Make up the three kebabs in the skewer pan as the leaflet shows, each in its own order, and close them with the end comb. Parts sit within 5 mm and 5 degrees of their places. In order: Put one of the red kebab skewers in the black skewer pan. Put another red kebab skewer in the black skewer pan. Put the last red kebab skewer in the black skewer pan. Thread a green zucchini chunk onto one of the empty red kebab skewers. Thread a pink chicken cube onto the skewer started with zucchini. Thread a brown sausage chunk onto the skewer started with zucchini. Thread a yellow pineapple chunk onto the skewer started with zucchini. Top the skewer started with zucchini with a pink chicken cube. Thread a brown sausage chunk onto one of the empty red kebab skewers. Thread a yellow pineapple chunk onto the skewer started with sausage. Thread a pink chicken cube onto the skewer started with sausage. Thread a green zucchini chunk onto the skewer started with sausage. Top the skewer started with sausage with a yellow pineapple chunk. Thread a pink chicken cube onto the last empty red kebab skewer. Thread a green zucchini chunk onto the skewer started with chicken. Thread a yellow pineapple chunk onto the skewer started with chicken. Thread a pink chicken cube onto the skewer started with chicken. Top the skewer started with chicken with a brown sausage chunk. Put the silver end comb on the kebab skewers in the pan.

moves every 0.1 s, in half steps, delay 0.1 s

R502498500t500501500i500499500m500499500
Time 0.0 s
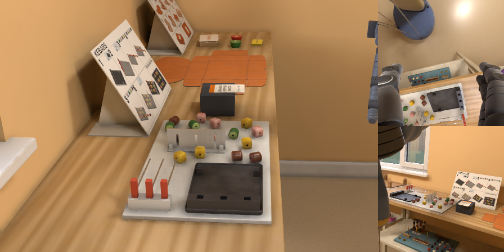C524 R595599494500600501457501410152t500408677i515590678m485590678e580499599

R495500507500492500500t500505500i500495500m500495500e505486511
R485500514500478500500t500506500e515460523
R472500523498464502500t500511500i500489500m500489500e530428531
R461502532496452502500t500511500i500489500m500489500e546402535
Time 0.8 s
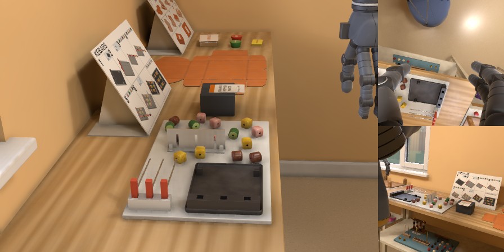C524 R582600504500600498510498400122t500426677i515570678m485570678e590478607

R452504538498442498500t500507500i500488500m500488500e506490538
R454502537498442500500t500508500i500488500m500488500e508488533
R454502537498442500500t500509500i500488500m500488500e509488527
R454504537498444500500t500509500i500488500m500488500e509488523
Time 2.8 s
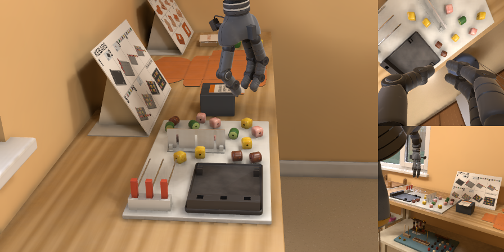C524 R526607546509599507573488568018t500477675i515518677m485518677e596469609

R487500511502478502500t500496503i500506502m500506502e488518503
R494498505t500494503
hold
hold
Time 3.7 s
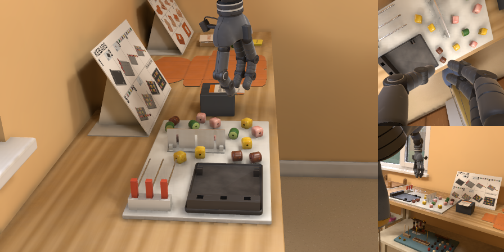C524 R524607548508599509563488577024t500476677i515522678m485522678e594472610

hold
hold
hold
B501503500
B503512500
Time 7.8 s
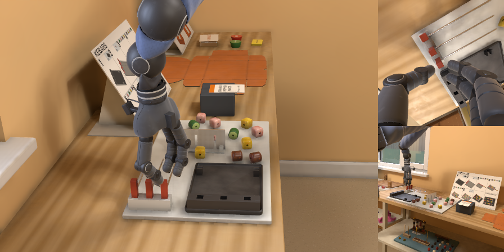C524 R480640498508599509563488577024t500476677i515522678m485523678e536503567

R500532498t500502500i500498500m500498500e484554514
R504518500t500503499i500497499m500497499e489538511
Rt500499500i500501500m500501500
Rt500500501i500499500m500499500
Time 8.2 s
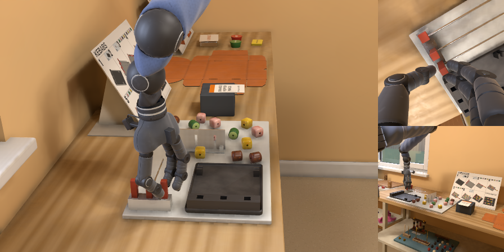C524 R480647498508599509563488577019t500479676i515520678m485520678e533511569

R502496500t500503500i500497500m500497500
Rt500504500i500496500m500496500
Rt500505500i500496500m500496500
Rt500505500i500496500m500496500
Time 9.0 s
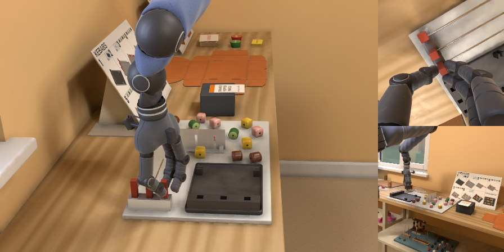C524 R480647498508599509563488577007t500485677i515516678m485514678e533511569

Rt500499499m500495500
Rm500495500
Rt500503499i500497499m500500499
Rt500507498i500494498m500498498
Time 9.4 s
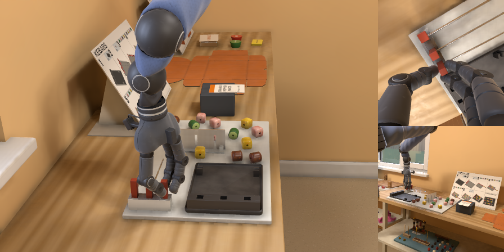C524 R480647498508599509563488577006t500484676i515517678m485509678e533511569

Rt500510496i500492497m500496497
Ri500492497
R502494500
R502476500i500491497
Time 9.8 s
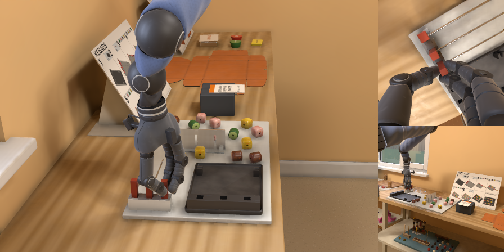C524 R480647498508599509563488577001t500487675i515516678m485505675e533511569

R506454499
R520442498t500506498
R540442493500502500500
R561462489
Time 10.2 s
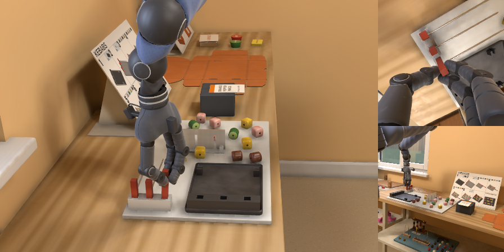C524 R481639498507599509563488577000t500488675i515516678m485504675e535506570

R579486487
R585496486
R585498486
R587498486500502498500
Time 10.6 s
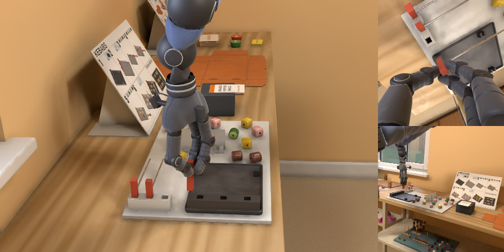C524 R497634495507599509564488576000t500488675i515516678m485504675e537502576

R587498486e502500514
R587498484e501500508
R581502487e501502506
R563508489
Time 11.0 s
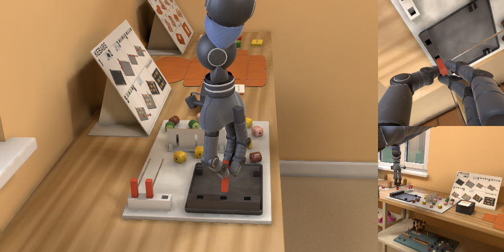C524 R516634492507599509565489576000t500488675i515516678m485504675e537501579

R541510491500502498500
R520508496
hold
hold
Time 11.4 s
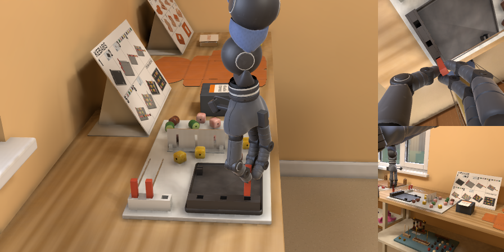C524 R525636491507599509565488575000t500488675i515516678m485504675e537502579

hold
hold
hold
R502498498
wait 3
R502500498500498500500
R502506498500496500500
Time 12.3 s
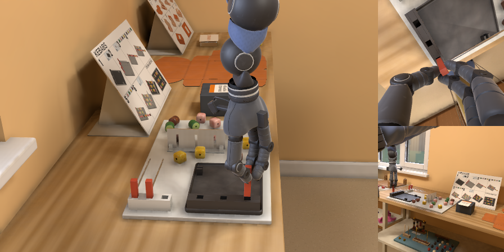C524 R525636491508599509565488575000t500488675i515516678m485504675e537503579

R502508498500496500500
R502506500
R502504500
R502504500
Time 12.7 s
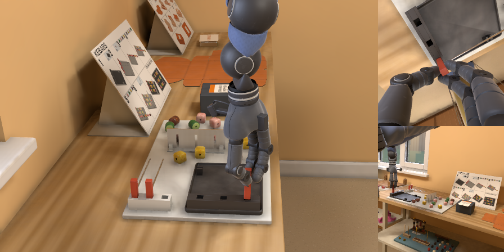C524 R525638491508599509563488577000t500488675i515516678m485504675e537504579

R502504498
R502504498
R502506498
R502508498i500490496
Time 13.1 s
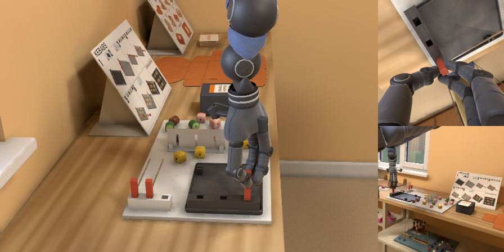C524 R525640491508599509563488577000t500488675i515516678m485504675e536505579

R500510498
R500510498
R502510498
R502508500
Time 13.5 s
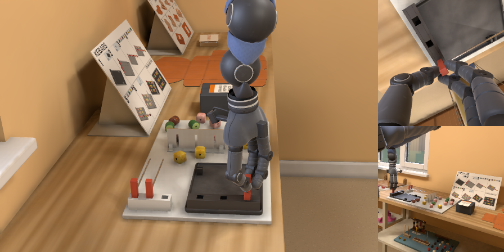C524 R525642490508599509563488577000t500488676i515516678m485504675e536506578

R502508500
R502510498
R502510498
R500506498
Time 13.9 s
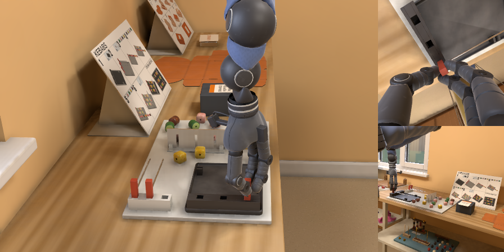C524 R525645490508599509563488577000t500488676i515516678m485504675e535508578

R500502498500498502500
hold
hold
Rt500504498i500492497
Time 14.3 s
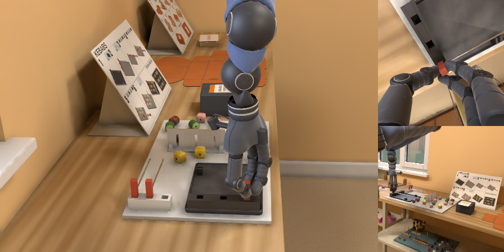C524 R525646490507599509563488577000t500488676i515516678m485504675e535509577

Rt500501499i500497499
Rt500499500i500501500m500501500
Rt500498500i500502500m500503500
Rt500497500i500503500m500504500
Rt500496500i500504500m500505500
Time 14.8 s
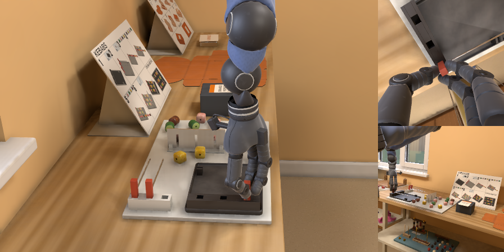C524 R525646490507599509563488577002t500486676i515517678m485505675e535509577

Rt500491501i500508500m500513502
Ri500506500m500513503
Ri500502500m500511503
Ri500499500m500506501
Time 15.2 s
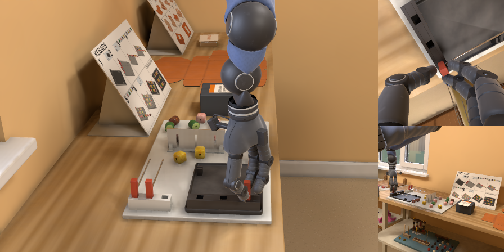C524 R525646490507599509563488577018t500479676i515524678m485516676e535509577

R502494500t500499500
R502476500m500502500
R498456500
R472448505
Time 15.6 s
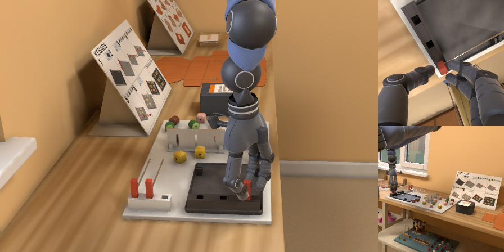C524 R525644490507599509563489577023t500476677i515523678m485522678e535507578

R443452509
R421468511e505482493
R409488515e500492486
R405496515
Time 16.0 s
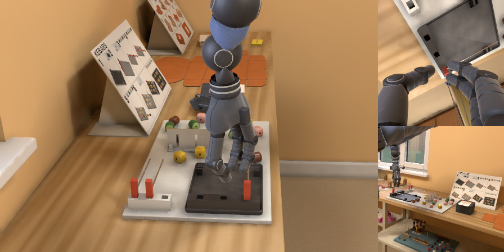C524 R514634492507599509563488577024t500476676i515523678m485522678e537501578

R405498515
R405498517
R405498517
R407500515
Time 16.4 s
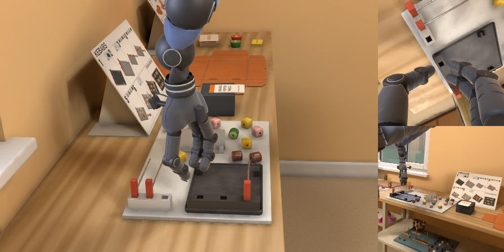C524 R492634496508599509563488577024t500476676i515523678m485522678e536502574

R415506514
R439514511
R462518506
R484512502
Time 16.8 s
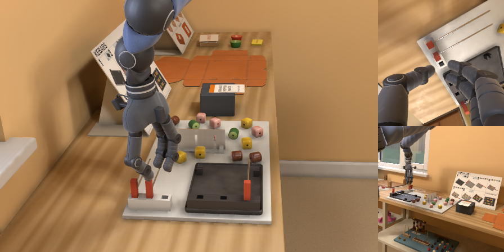C524 R474636499508599509563488577024t500476676i515523678m485522678e534506567

hold
R502498500
hold
R502502500
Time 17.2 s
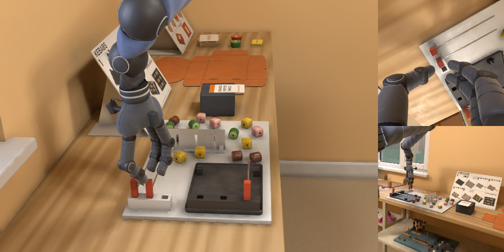C524 R471638499507599509563488577024t500476676i515523678m485522678e534508566

R502518500
R502534498500502500500t500502500i500497500m500498500
R502538498t500503499i500498500m500499500
R502534498t500502500i500498500m500498500
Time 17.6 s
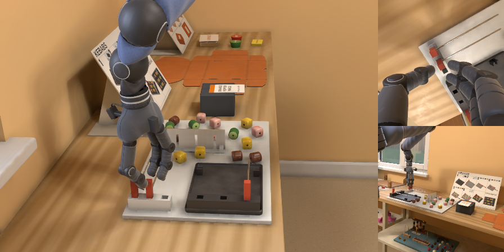C524 R471642499508599509563488577023t500476676i515522678m485522678e533511566

R502516500t500503499i500498499
R502502500t500500501i500499500
Rt500502500i500498500m500499500
Rt500502501m500498501
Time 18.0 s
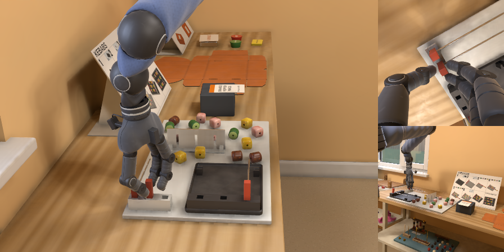C524 R471647499508599509563488576018t500479676i515520677m485520678e532514566

Rt500505500i500496500m500496500
Ri500496500m500496500
Rt500505500i500496500m500495500
Rt500505500i500496500m500495500
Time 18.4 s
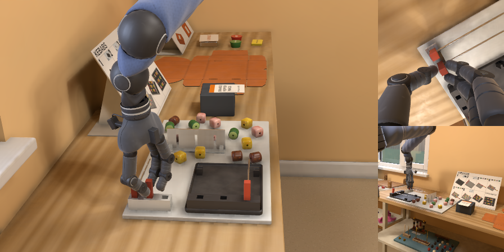C524 R471647499508599509563488576011t500483677i515517678m485517678e532514566

Rt500502500i500499500m500495500
Rt500499500i500501500m500495500
Rm500495500
Rm500495500
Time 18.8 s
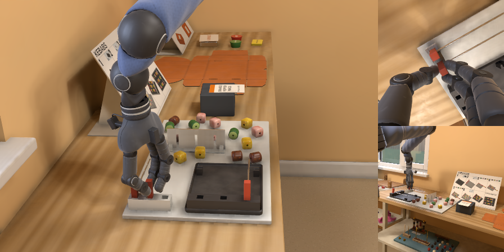C524 R471647499507599509563488576006t500485677i515517678m485512678e532514566

Rt500505498i500496499m500499499
Rt500509497i500494498m500497498
Rt500511496i500491497m500496497
R502494500
